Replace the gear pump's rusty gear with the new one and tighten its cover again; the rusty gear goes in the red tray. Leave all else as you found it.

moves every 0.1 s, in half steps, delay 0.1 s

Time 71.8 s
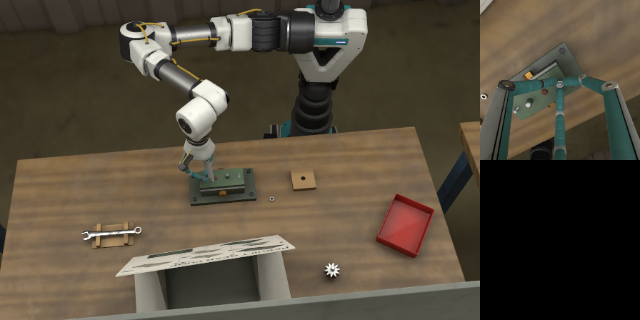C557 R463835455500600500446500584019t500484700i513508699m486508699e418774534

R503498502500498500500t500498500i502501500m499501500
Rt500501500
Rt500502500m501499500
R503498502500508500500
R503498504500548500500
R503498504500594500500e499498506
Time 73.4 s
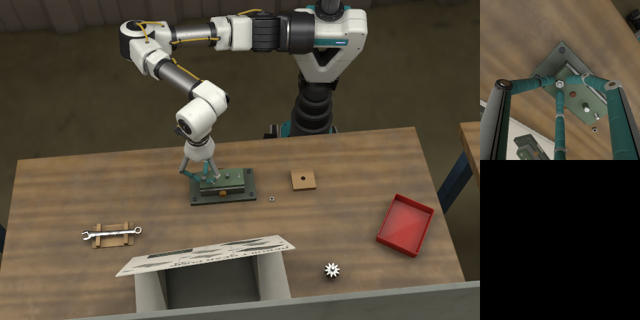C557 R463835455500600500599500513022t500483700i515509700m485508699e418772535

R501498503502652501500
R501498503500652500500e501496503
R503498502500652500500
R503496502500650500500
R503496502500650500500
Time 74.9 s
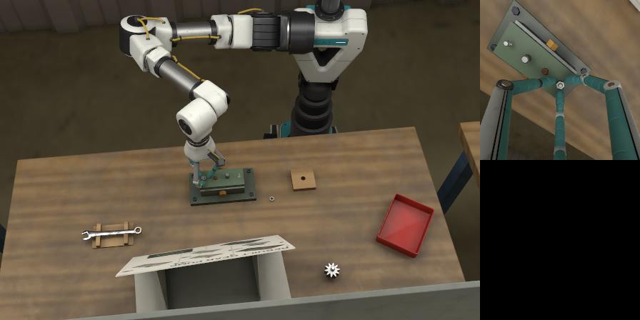C557 R463835455500600500402500480017t500486700i513507700m487508699e418768535

Rt500506500i495498500m504498500
Rt500501500i495498500m504497500
Rt500504498i495497498m504497498
Rt500508496i490494495m509494496
Rt500513495i485492493m513492494
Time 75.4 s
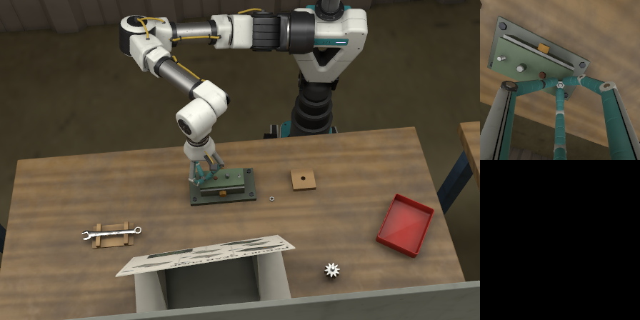C557 R463835455500600500400500498009t500490700i510505700m490506699e418769535

Ri486492494
R502496501500492500500
R502496501500452500500t500511496
R502496501500406500500e499502502
R503496502500372500500
R503496502500356500500
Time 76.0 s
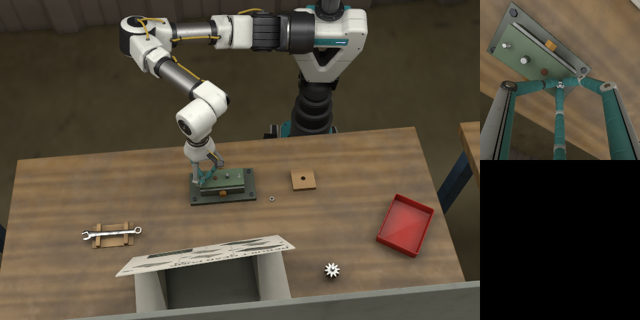C557 R463835455500600501409500458008t500490699i509505699m490505699e418769535

R502496501500350500500e497510501
R502496501500350500500i488491494m514494494
R502496501500350500500e497504505
R502498501500350500500
R502496501501348498500
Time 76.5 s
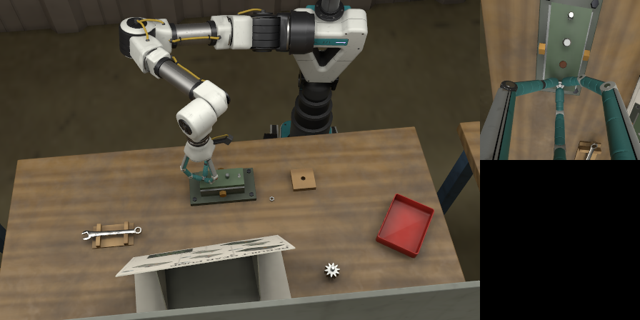C557 R463835456500600500493500400008t500490699i509505699m490505699e418770535

R502496501501348498500
R502496501500348500500e498510499
R503496502500350500500
R504496500500350500500e499502502
R504498500500350500500
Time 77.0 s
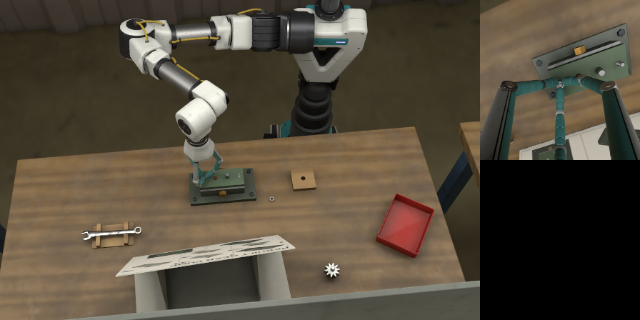C557 R463835456500600500585500447008t500490699i510505699m491506699e418771535

R504496500500348500500
R503496502500348500500e498504503
R503496502500348500500
R505496503500350500500m512493495
R505498503500350500500
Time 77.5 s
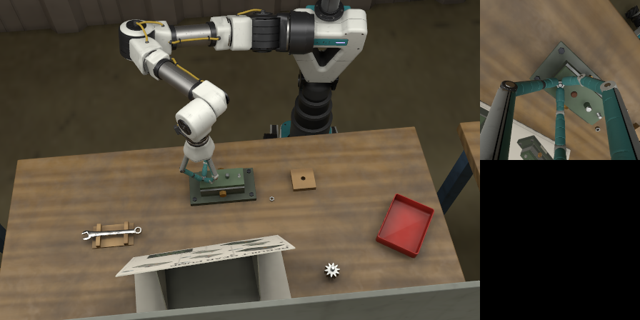C557 R463835455500600500587500550008t500490699i510504699m491506699e418772534

R503498502500350500500e498506503
R503498502500348500500
R503496502500348500500i486493494
R503496502500348500500
R503498504500356500500t500508497i489495496m508494497e498506503
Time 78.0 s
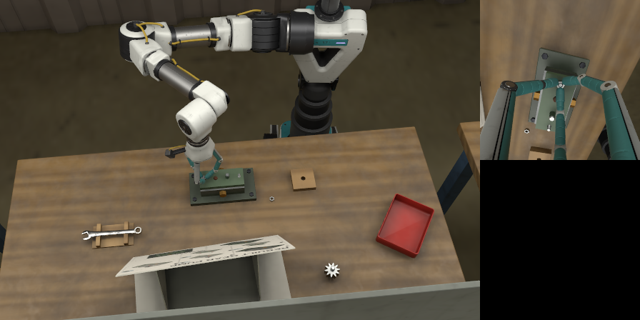C557 R463835455500600500497500600008t500491699i510505699m491506699e418773534

R503498504500386500500t500503499i497498499m503498499
R503498504500422500500t500499500i501499500m500501500
R503498504500458500500t500499500i502500500m499501500
Rt500498500i502500500m499501500
Rt500498500i502501500m498501500
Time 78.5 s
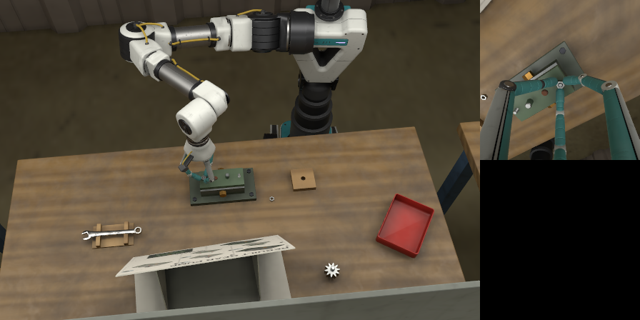C557 R463835455500600500445500584013t500488699i512506699m489506699e418773534

Rt500496500i503501500m497502500
Rt500497500i502501500m498501500
Rt500497500i501501500
R502496501500526500500i500501500m499500500
R502496501500572500500i500501500
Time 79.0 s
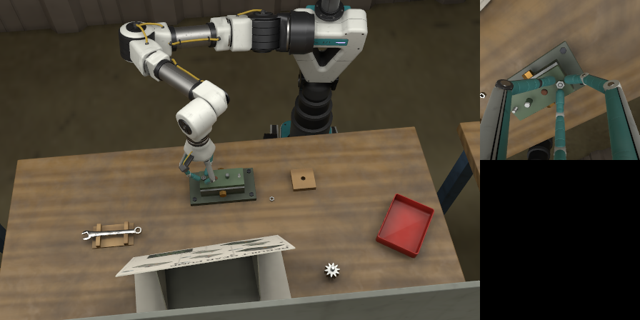C557 R463835455500600500447500585019t500484699i514507700m487508699e417773534

R502496501500614500500m499501500
R503498502500638500500i500501500e501494503
R503498502500646500500
R503496502500650500500
R503496502499650502500
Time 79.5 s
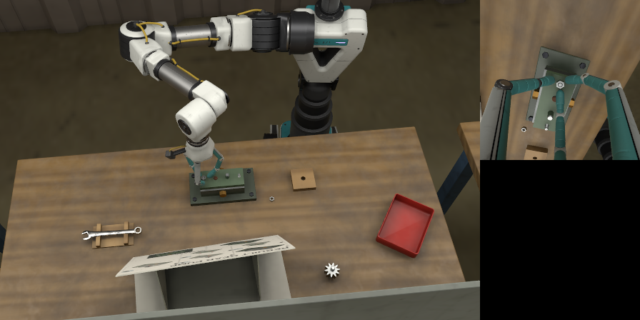C557 R463835455500600500525500597021t500483699i514508700m486509699e418773534

R502498501499652502500e500500500
R502498501500650500500
R501498503500650500500e501494503
R503498504500650500500
R503496502500652500500
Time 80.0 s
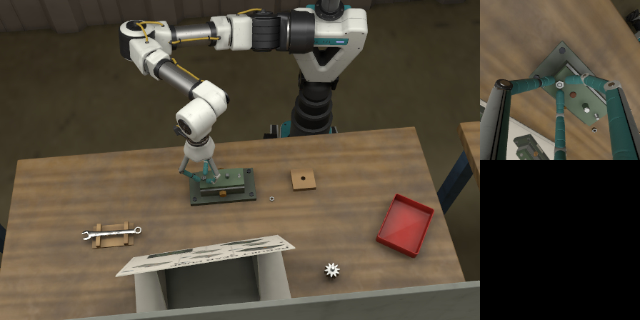C557 R463835455500600500599500513021t500483699i514509700m486509699e418772535

R503496502500652500500e500496504
R502496501500652500500
R502498501500650500500
R502496501500650500500e501494503
R503498504500650500500
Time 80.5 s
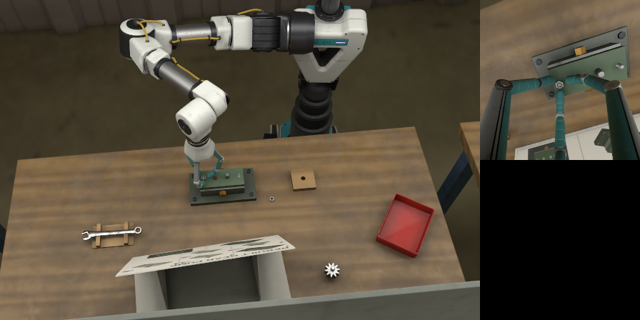C557 R463835455500600500559500419021t500483699i514509700m486509699e418771535

R503496504500652500500
R503498504500652500500
R502498501500652500500e500500500
R502498501500650500500
R502496501499650502500e501494503
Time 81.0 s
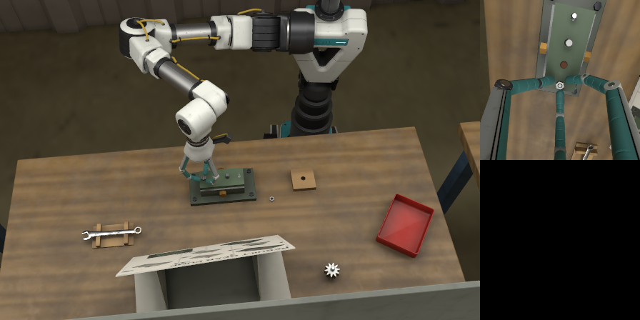C557 R463835455500600500456500410021t500483699i514509700m486509699e418770535

R503498504500650500500
R503498502500650500500e502494501
R503496502500632500500t500505500i496497500m503498500
R503496502500596500500
R502496501499558502500t500505500i496497500m503498500
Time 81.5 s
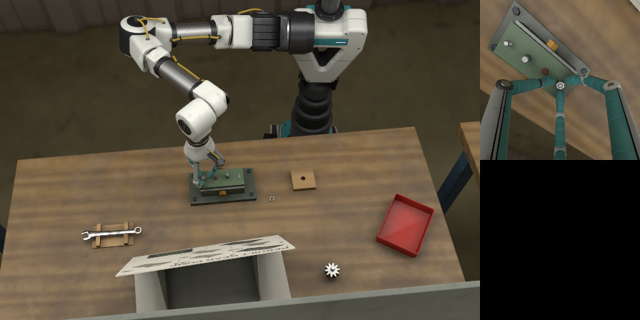C557 R463835455500600500402500480016t500486699i513507700m487508699e418769535

Rt500505500i495497500m503498500
Rt500505500i499500500m504498500
R503498504500504500500t500501500i498499499m501500500
Rt500505498i493496497m506496498
Rt500509496i487493494m511493495
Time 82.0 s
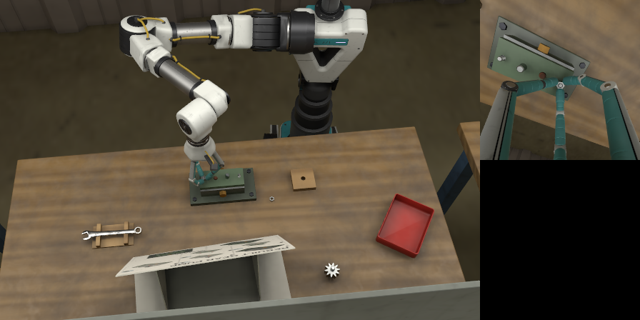C557 R463835455500600500400500498011t500490700i511506700m489507700e418769535

R502498501500492500500t500508497i488494496m509494496
R502496501500452500500i489494496
R501496503500406500500t500507497e499504502
R503496504500370500500m510495496
R503496504500356500500i491494496m509496496
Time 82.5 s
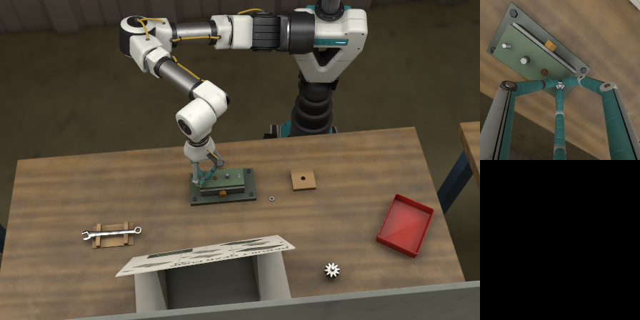C557 R463835455500600500409500458009t500490699i509505699m490505699e418769535

R503496502500352500500t500508497i489493495m510496496e498508499
R502498501500350500500t500509497i488492495m512494496
R502496501500348500500t500510496i487491494m513493495e498502503
R502496501500348500500
R502496501500348500500m513494495
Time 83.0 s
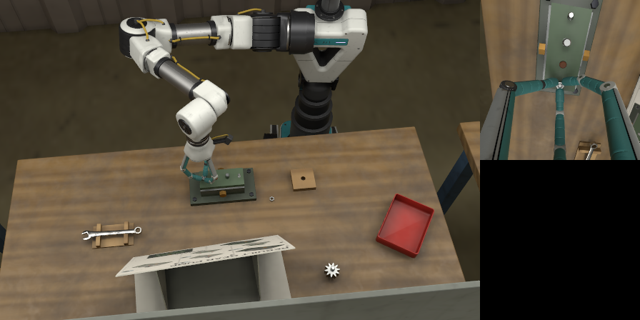C557 R463835456500600500494500400008t500490699i509504699m490505699e418770535

R502496501500350500500i487493495
R502496501500350500500e499508497
R502496501500350500500
R504496500500348500500e499502502
R504498500500348500500
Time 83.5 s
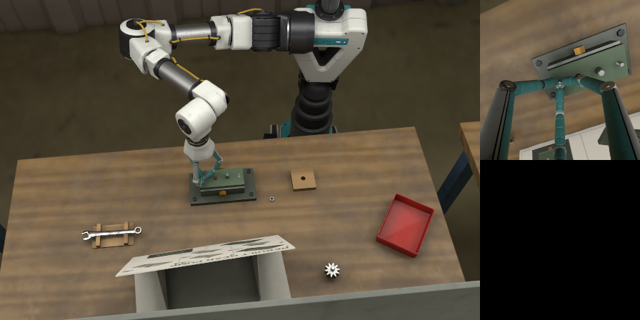C557 R463835456500600500585500447008t500490699i509505699m490506699e418772535

R504496500500348500500
R503496502500350500500e499504502
R503496502500350500500
R503496502500350500500
R503498502500348500500
